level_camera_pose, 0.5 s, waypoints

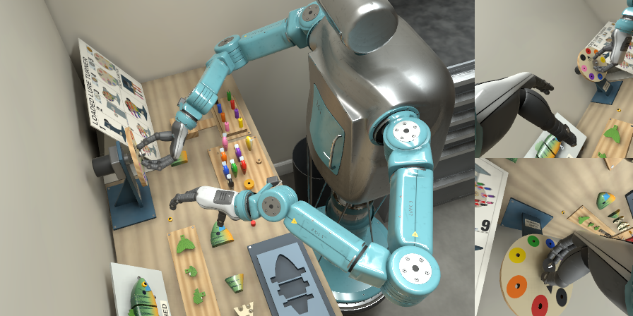R -333 982 812, -95 0 -31, 20 77 -61, 30, tips 15 23 124, 24 68 126, 6 67 126. L -161 918 576, -50 86 10, 83 51 -20, 96, tips 15 12 123, 21 -106 124, 4 -106 125. Base. Camera 1182, -6 78 62, 100 8 0
R417745453405500469520577439030t500500500i500500500m500500500 L460729394450586510583551480096t500500500i500500500m500500500 B500500500

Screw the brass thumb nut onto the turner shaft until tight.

R437748456414538468547585476042t500495500i500507500m500508500
